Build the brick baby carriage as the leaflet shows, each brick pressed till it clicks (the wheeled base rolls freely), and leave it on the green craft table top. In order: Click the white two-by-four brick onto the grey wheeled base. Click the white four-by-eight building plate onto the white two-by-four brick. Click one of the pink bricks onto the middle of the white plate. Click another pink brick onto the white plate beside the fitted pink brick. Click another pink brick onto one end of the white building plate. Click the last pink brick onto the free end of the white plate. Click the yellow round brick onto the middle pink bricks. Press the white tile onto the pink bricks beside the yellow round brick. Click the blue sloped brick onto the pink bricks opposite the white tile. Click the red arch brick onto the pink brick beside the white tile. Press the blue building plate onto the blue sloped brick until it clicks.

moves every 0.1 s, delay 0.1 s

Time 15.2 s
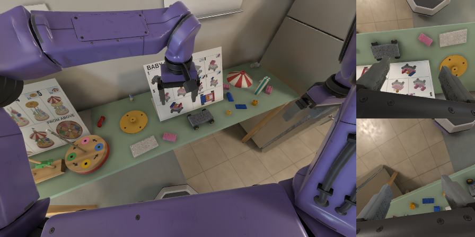C556 R611597318500600500401500487094e547507276 L501585327500600500401500487094e428527287

hold
R500502506500501500500
R500504515500502500500
R495505529500505500500
R487503542500509500500
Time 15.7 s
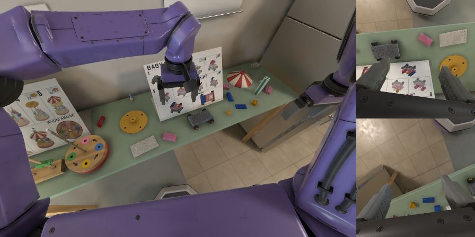C556 R611597320500600500401500489094e547507277 L501585327500600500401500487094e428527287

R477498551500512500500
R467493554500515500500e486514518
R459490554500515500500e484513514
R454488553501515500500e488509509
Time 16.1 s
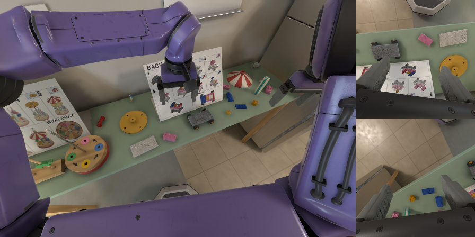C556 R604597335500600499400500502094e546510283 L501585327500600500401500487094e428527287

R450487548501513500500e495503502
R446486542501512500500e497499497
R441484532501511500500e498494490
R436482523500511500500e499491484
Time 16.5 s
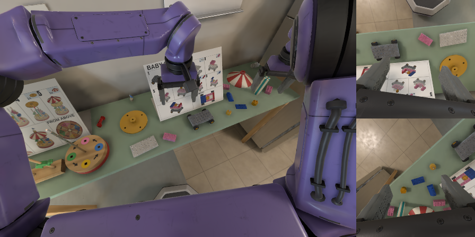C556 R586592351501600500402501518094e543512284 L501585327500600500401500487094e428527287

R433479514501512501500e501487479
R432478507500512501500e503486477
R436477502501512501500e505487477
R442477498500511501500e506488479
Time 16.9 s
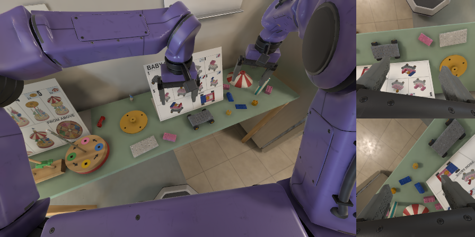C556 R568587355501600500404501529094e543510279 L502585327500600500401500487094e428527287

R454478495500509500500e505491482
R467480494500506500500
R481486494
R491492496500502501500
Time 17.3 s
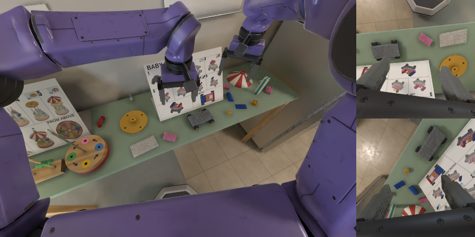C556 R553580354501600500407501538094e544506273 L502585327500600500401500487094e428527287

hold
hold
hold
hold
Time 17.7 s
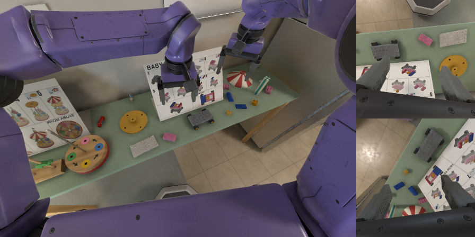C556 R552579353500600500408500539094e543506271 L501585327500600500401500487094e428527287

hold
B500500495
B500500487
B500500477
B500500469
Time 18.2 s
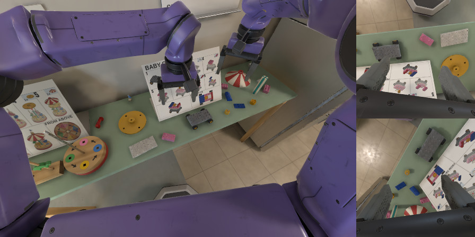C556 R552579353500600500408500539094e543506272 L502585327500600500401500487094e428527286

B500500460
B500500452
R501499500 L501500500 B500500445
B500500438
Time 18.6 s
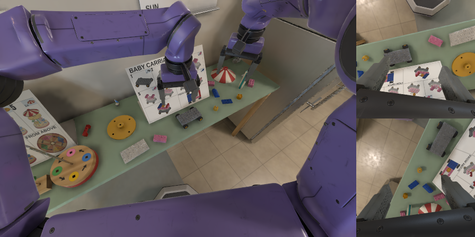C556 R552579353500600500408500539094e543506272 L502585327500600500401500487094e427527285

R502499499 B500500432
L502500499 B500500426
R501500499 B500500422
B500500418
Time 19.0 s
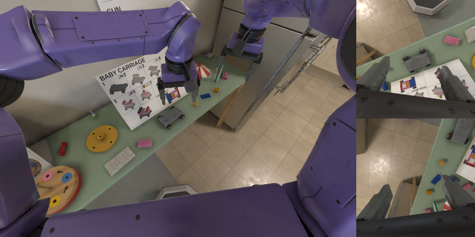C556 R552579353500600500408500539094e542506272 L502585327500600500401500487094e426527285

B500500415
B500500413
B500500412
R501500499 B500500413
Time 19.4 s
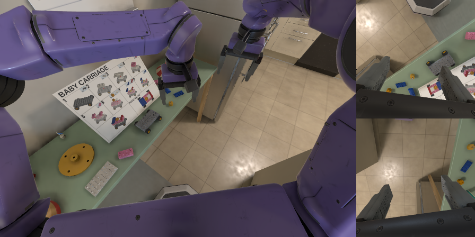C556 R552579353500600500408500539094e542506273 L502585327500600500401500487094e426527284

B500500414
B500500415
B500500418
B500500422
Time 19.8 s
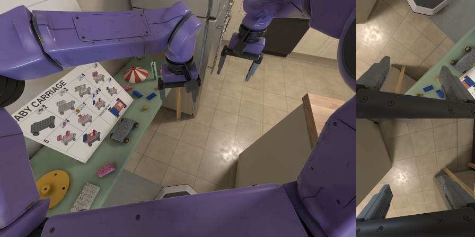C556 R553579353500600500408500539094e542506272 L502585327500600500401500487094e426527285

R499499500 B500500427
B500500432
B500500438
R499500500 L499499500 B500500445
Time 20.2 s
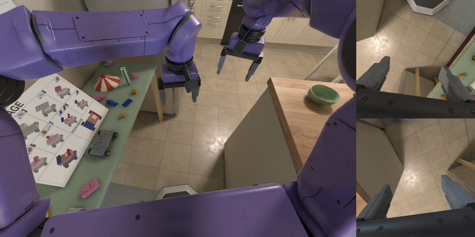C556 R552579353500600500408500539094e542506272 L502585327500600500401500487094e427527285

B500500453
R499500500 B500500461
B500500470
R498500500 L498500500 B500500479
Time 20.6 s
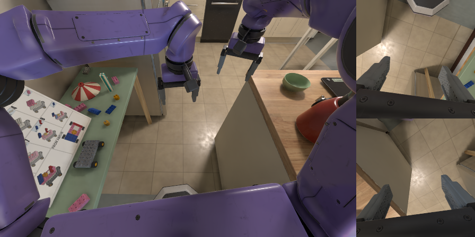C556 R552579353500600500408500539094e543506272 L502585327500600500401500487094e427527286

B500500488
R498500500 B501500495
B507500499
B518500501
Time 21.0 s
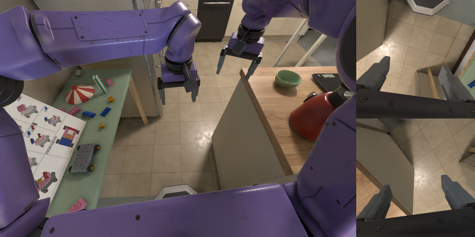C556 R552579353500600500408500539094e543506272 L502585327500600500401500487094e428527288

B529500501
B539500501
B548500501
B556500501
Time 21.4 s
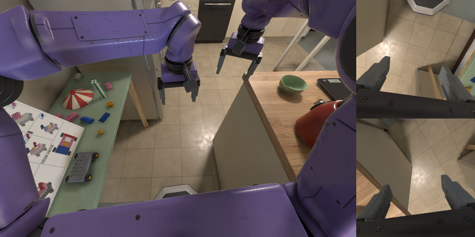C556 R552579353500600500408500539094e544506269 L502585327500600500401500487094e428527285

B562500501
B567500502
B570500502
B572500501
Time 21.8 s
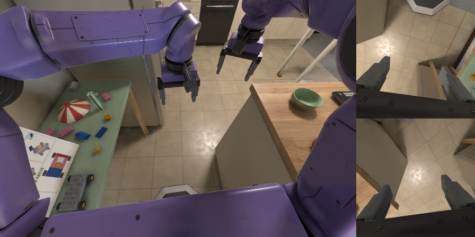C556 R552579353500600500408500539094e544506268 L502585327500600500401500487094e428527284

B572500501
B571500501
B567500501
B561500501
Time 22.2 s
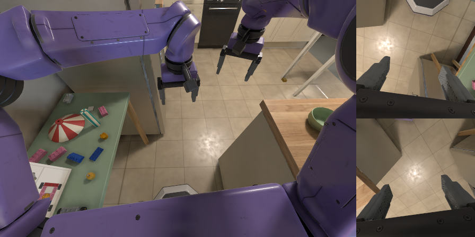C556 R552579353500600500408500539094e544506268 L502585327500600500401500487094e428527283

R500499499 B554500501
B546500501
L500499497 B538500501
B528500501
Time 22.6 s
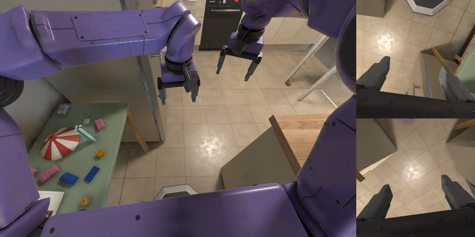C556 R552579353500600500408500539094e544506269 L502585327500600500401500487094e428527284

B517500500
B506500501
B501500504
B500500511
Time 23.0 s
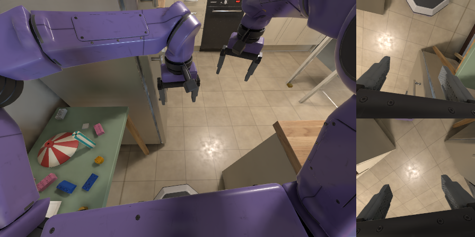C556 R552579353500600500408500539094e544506271 L501585327500600500401500487094e428527286

B501500518
B501500526
R498501502 B502500533
L499500500 B503500540
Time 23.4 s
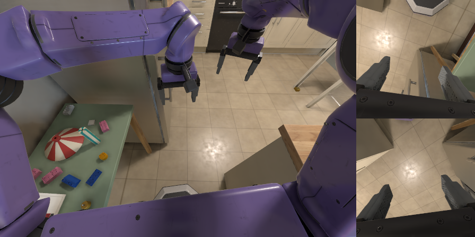C556 R552579353500600500408500539094e544506271 L501585327500600500401500487094e428527287

B503500547
B503500553
R499500501 L499500500 B504500559
B504501564
